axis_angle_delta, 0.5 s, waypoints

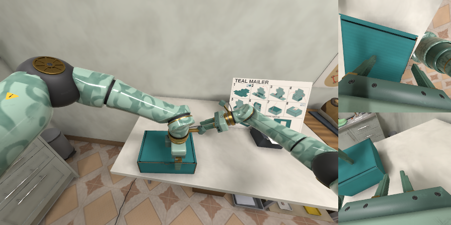R 612 -177 945, 21 81 -54, 96 -29 -6, 30. L 437 -33 952, 8 -1 -100, -100 0 -8, 97. Base. Head 0 38. Camera 150 0 1395, 79 0 -62, 0 -100 0

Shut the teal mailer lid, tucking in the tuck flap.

right position: -5.4 -13.3 4.8; rotation: 0.48 0.58 -0.66 32.7
left position: -0.1 0.0 -1.2; rotation: 0.07 0.95 0.31 0.4; gripper: 9.7
base: 0.0 0.0 0.0
head: 0.1 0.1
